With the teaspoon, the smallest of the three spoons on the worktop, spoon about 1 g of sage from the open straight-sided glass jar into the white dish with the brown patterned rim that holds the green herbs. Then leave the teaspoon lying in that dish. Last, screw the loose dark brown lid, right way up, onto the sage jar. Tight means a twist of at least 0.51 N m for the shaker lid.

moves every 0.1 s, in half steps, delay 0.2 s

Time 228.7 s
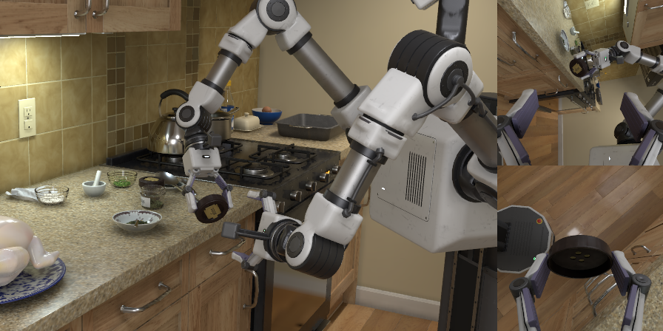C512 R486603612525576440410495457073e516500663 L503591543455510589518404520096e563517504

R535480393461508479500 L497522558518510484500
R533482397463506479500 L497520556518508484500
R528484413470506483500 L499518548516506486500
R522486433476504487500 L501512538512506490500
R515492464486504492500 L503506522506504494500
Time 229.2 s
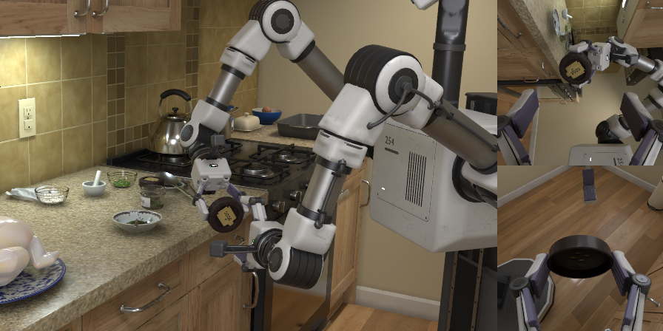C512 R494599585532550420407498463073e517505641 L502597557463503593504400504096e550523517

R508496486
hold
R502500502
hold
hold
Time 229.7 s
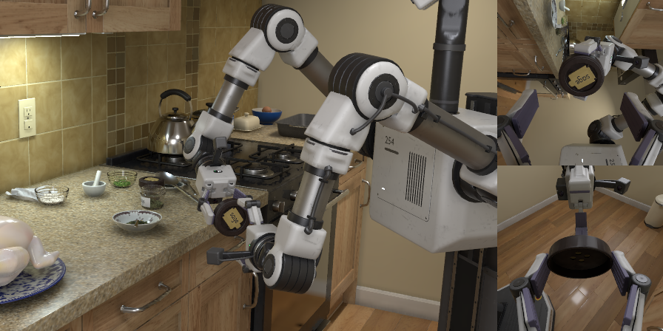C512 R496597578532542415406500465073e518507637 L502598561466500594500400500096e548525519

hold
L504496502
hold
hold
hold
L496498516
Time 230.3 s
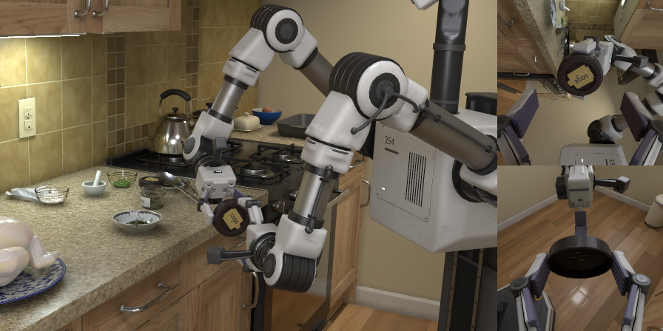C512 R496598578532542415406500465073e518507637 L502598561465500594500400500096e549524519

L493498532
L487498548
L483498556500498500500
L485498550
L489498538
